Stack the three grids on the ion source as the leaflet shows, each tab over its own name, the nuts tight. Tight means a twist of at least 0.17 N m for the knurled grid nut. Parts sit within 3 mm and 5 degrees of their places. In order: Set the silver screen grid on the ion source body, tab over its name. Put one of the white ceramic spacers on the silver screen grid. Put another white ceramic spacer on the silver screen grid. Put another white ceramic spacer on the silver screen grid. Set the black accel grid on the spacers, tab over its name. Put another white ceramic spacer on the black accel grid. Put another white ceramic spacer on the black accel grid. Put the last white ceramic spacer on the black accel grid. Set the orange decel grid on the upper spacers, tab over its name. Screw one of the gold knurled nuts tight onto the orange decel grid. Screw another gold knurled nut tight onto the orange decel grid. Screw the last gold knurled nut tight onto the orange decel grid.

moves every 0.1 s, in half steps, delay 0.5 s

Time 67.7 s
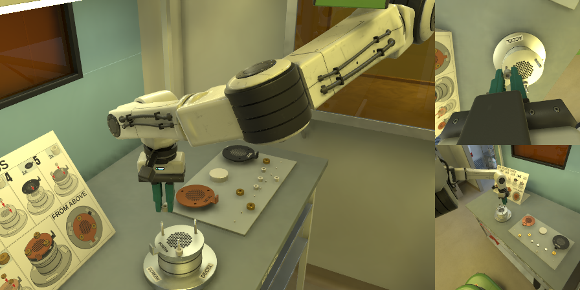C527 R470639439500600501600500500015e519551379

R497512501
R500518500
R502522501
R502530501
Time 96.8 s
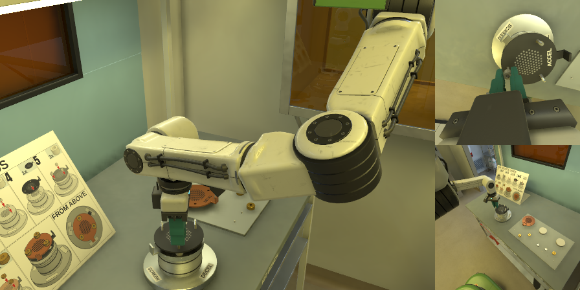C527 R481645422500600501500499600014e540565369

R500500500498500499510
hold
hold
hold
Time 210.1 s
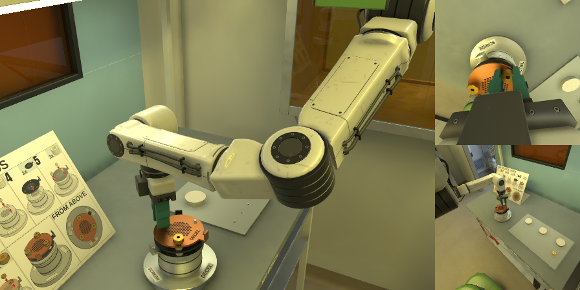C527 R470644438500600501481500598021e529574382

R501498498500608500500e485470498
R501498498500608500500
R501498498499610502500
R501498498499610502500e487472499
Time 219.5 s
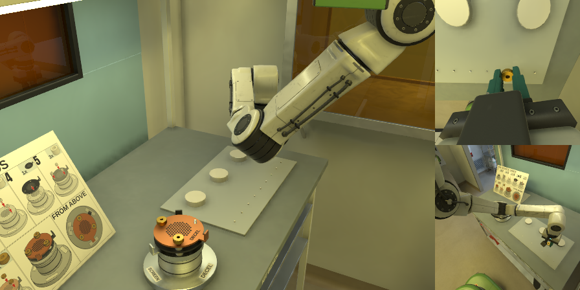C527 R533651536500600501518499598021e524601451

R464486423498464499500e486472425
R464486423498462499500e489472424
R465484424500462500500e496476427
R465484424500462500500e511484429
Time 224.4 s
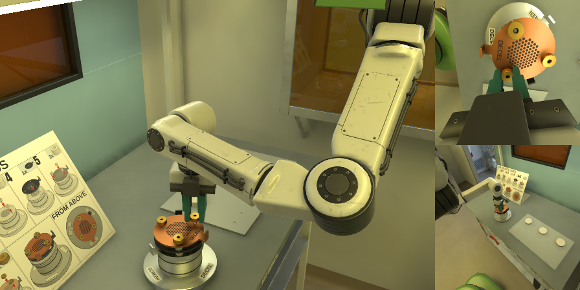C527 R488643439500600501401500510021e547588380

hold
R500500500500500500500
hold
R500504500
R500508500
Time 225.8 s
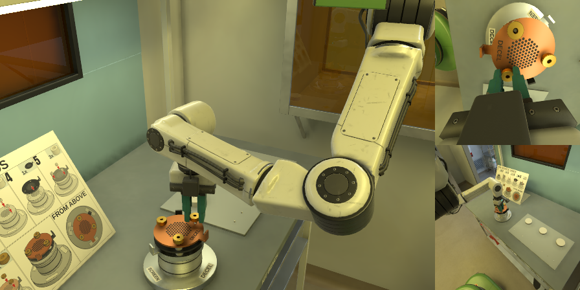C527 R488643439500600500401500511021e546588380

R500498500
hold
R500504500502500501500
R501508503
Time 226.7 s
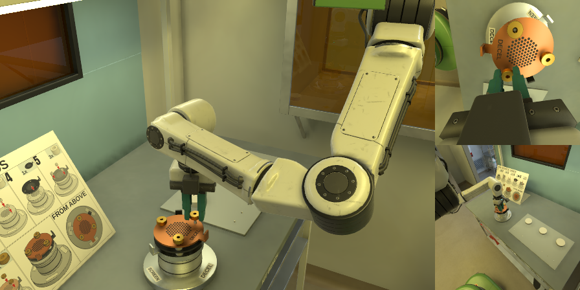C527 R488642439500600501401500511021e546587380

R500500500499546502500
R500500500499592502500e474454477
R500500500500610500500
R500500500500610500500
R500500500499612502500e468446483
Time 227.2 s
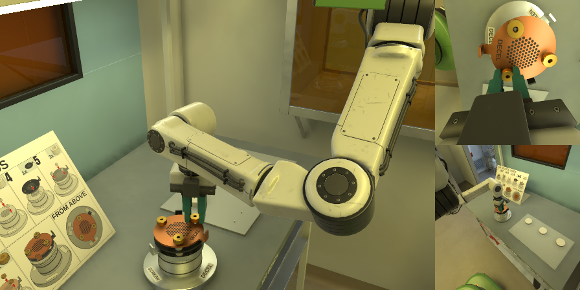C527 R488644440500600501401500511021e547588380

R500500500499612502500
R500500500500612500500
R500500500500612500500
R500500500500610500500e470452495
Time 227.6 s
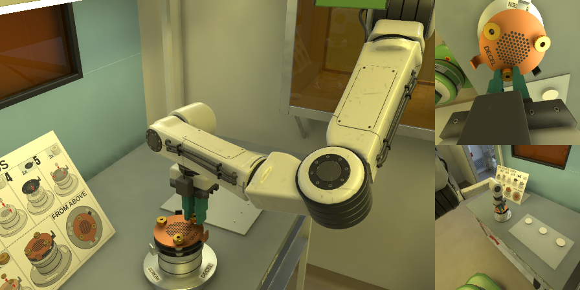C527 R488644440500600501427499568021e541578376

R500500500500610500500
R500500500500612500500
R500500500500612500500e475458503
R502500501500612500500
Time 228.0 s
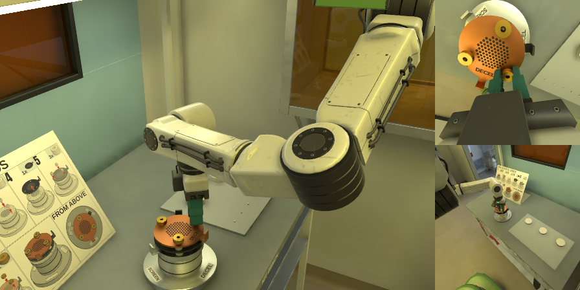C527 R488644439501600501502499600021e535568373

R502500501500612500500
R502500501500612500500
R502500501500612500500e477462507
R502500501500610500500
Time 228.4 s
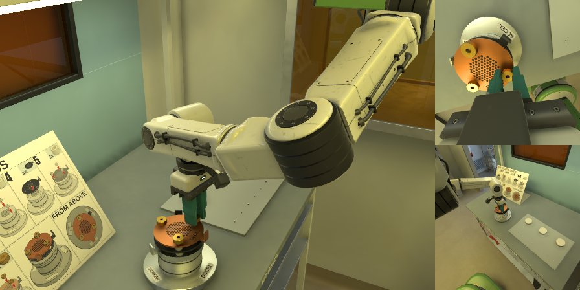C527 R488644439501600500575499566021e529558373

R502500501500610500500
R502500501500612500500
R502500501500612500500e496494502
R502500501500612500500
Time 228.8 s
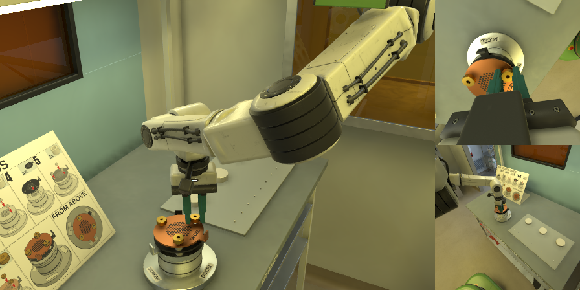C527 R488644439501600499599499489021e524550374

R502498501500612500500e504504498
R502498501500612500500e504504498
R502500501500604500510
R502498501500570500507e497492501
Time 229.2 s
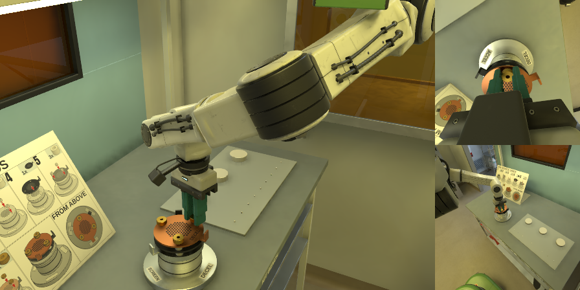C527 R488644439500600499559499419021e522546375

R503498499500532500500e507510497
R501500498500510500500
R498500499
hold
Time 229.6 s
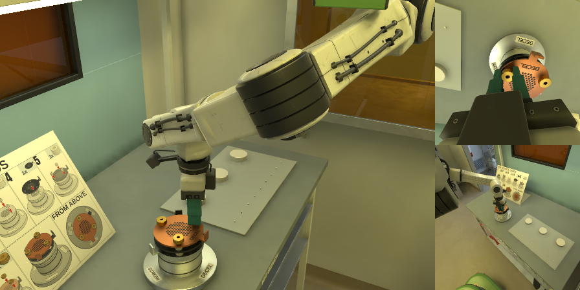C527 R488644439499600499480499402021e521545375

hold
hold
hold
R500500500500454500500
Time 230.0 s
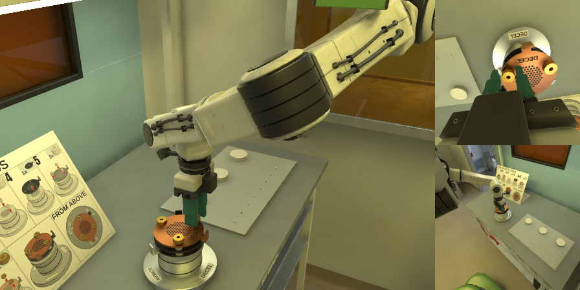C527 R488644439499600500457499410028e522546375

R500500500500406500500
R501500498500390500500
R501498498500390500500e519530493
R500498500500388500500
R502500501500388500500
R500500500500388500500
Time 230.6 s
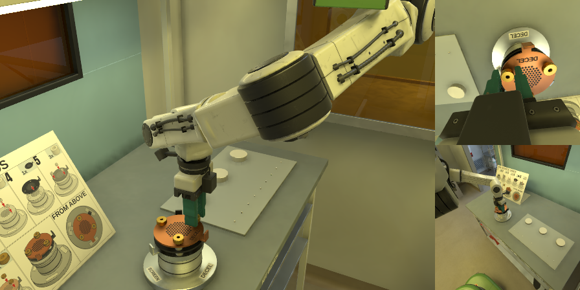C527 R488644439499600499479499402028e524549374

R500500500500388500500
R500500500499388502500e522536499
R500500500499390502500
R500498500500390500500
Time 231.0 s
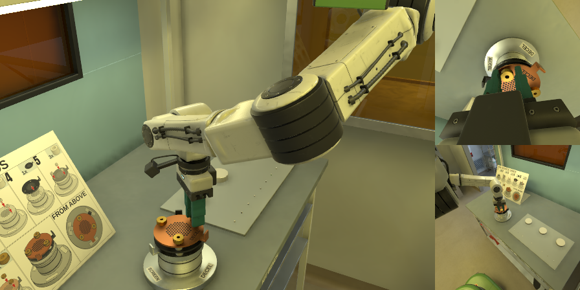C527 R488644439500600500559500419028e528557373

R500500500500388500500
R500500500500388500500
R500500500500388500500e527544510
R500500500500388500500
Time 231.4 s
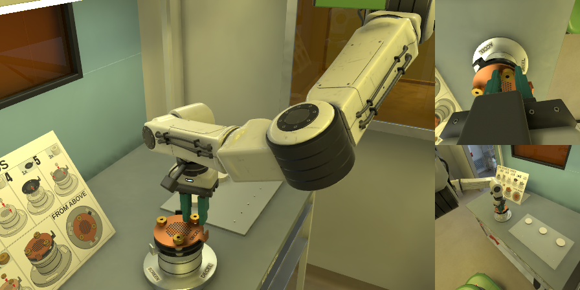C527 R488644439500600499599500489028e533565373

R500500500499390502500
R502500501500390500500
R502498501502388501500
R500500500500388500500e528548527
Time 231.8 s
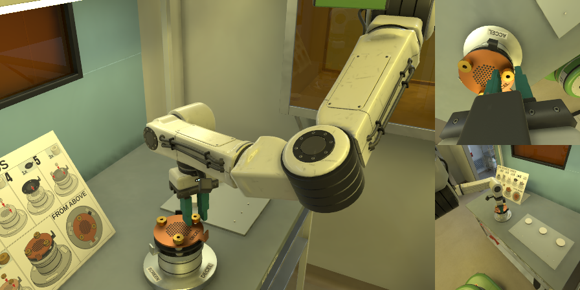C527 R488644439500600500575500566028e540576375

R500500500500390500500
R500500500500390500500
R500498500500388500500
R500500500500388500500e526548545
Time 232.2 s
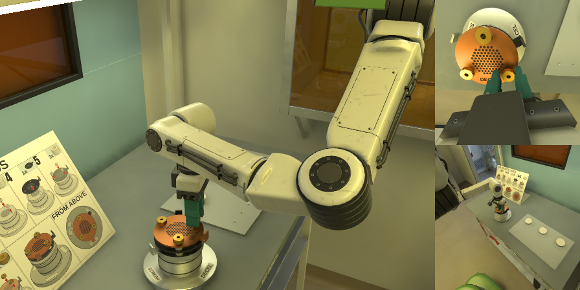C527 R488644439500600500501500600028e547587380

R500500500499390502500e524540541
R500500500499390502500e513522525
R502500501500396500490e502506508
R500500500500426500500e496496495
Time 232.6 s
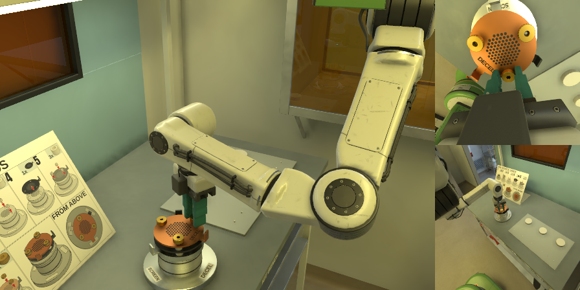C527 R488644439500600501427500568028e553598388

R500498500500462500500e493490489
R500498500500486500500
hold
hold
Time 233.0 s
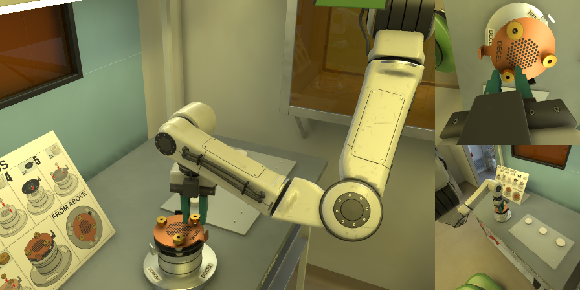C527 R488644439499600500400499492028e556604394

hold
hold
hold
R500500500500546500500e487476475
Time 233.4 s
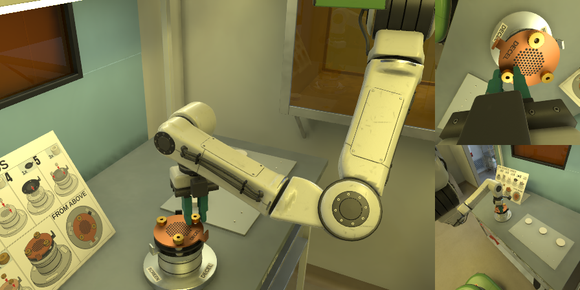C527 R488643439499600500406499466021e555603392

R500500500500590500500
R500500500500608500500e472448454
R500500500500610500500
R500500500498610499500
R502500501497610501500e467446465
R502500501500610500500
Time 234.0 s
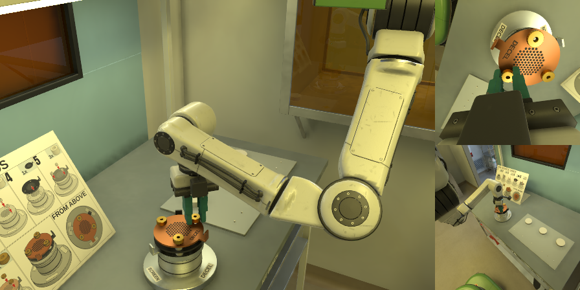C527 R488644439500600500401500488021e553598388

R503500499498608499500
R503500499498608499500e469448478
R503500499498610499500
R503500499498610499500
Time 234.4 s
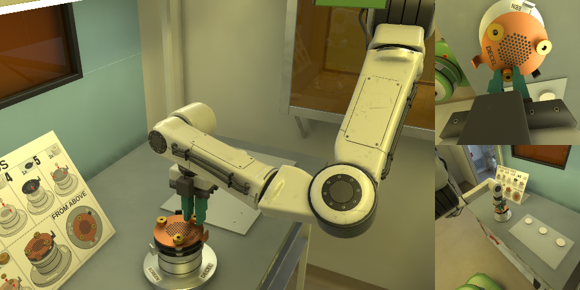C527 R488644439500600500423500564021e546587380

R504500498498608499500e471450489
R504502498498608499500
R504502498497608501500
R502502497497608501500
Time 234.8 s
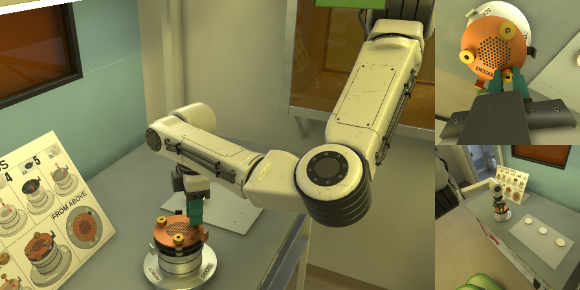C527 R488644439499600501494499600021e540576375

R502502497497610498500e471452498
R502502497496610500500
R502502497497608501500
R500502496498608499500
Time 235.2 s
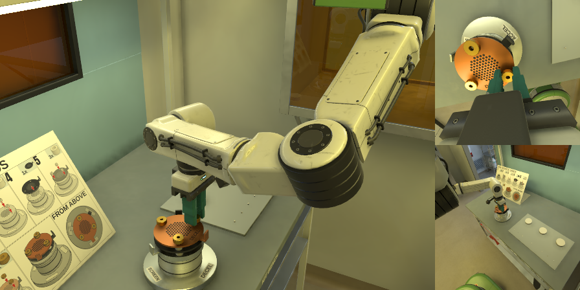C527 R488644440500600501568500573021e534566373

R500502496498610499500e476460504
R500502496497610501500
R500502496499608502500
R499502497499608502500
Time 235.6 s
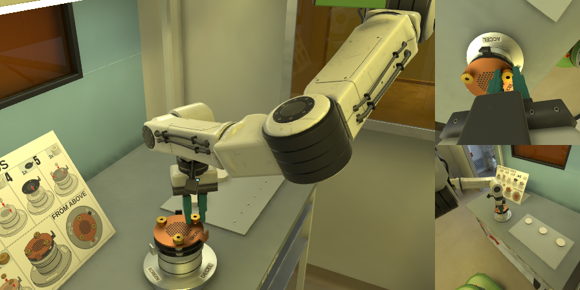C527 R488644440500600500600500500021e529557373

R499500497497610501500e480466509
R499500497497610501500e489484507
R499500497497602501510e500500500
R499500497500564500507
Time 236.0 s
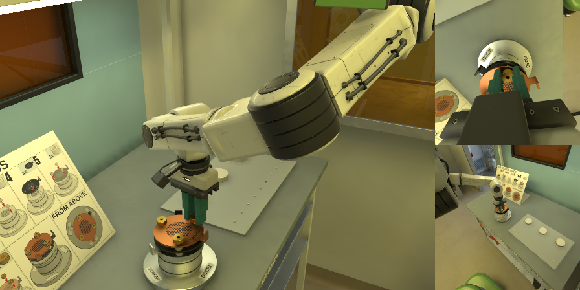C527 R488644440500600500569500427021e524550374

R498500499500524500500
hold
R500500500
hold
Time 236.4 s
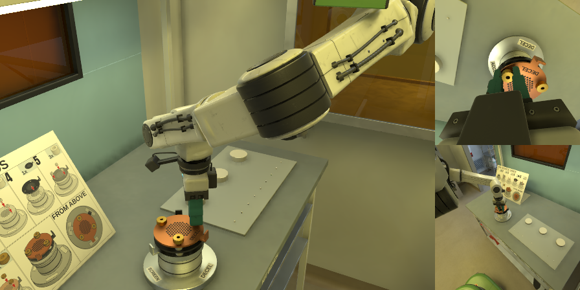C527 R489644439500600500495500400021e522546375

hold
hold
hold
R500500500500456500500
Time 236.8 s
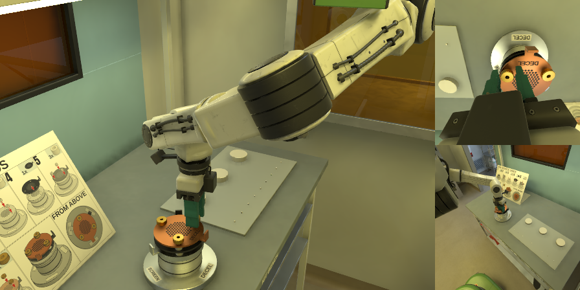C527 R488644439500600500476500403028e522546375

R500500500500414500500
R500500500500396500500e516528493
R502500501500396500500
R500500500499396502500
R500498500500396500500
R500498500500394500500
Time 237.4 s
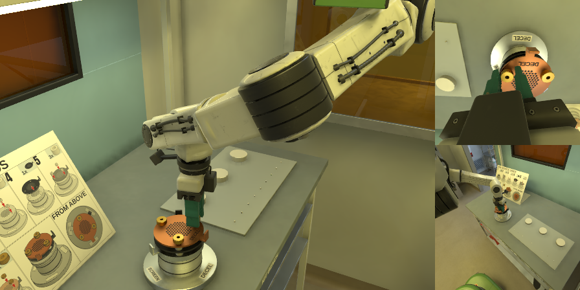C527 R488644439500600500498500400028e524549374

R500500500500394500500e520534498
R502500501499396502500
R502500501500396500500
R500500500500396500500
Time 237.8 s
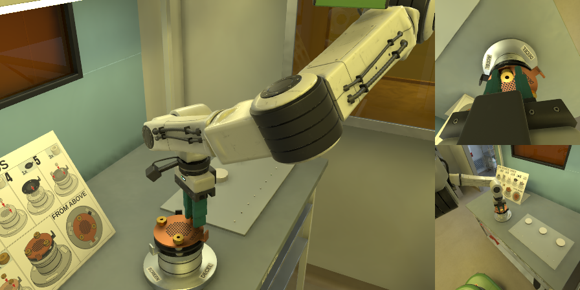C527 R488644439500600499568500427028e528556373

R500500500500396500500
R500500500500394500500e523540505
R500500500499394502500
R500500500499396502500
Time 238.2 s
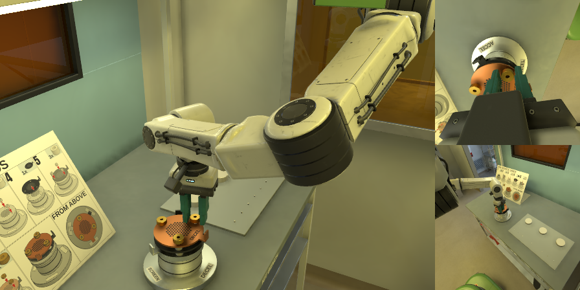C527 R488644439500600499600500497028e533564373

R500498500500396500500
R500500500500396500500
R500500500500396500500e526544519
R502500501502396501500
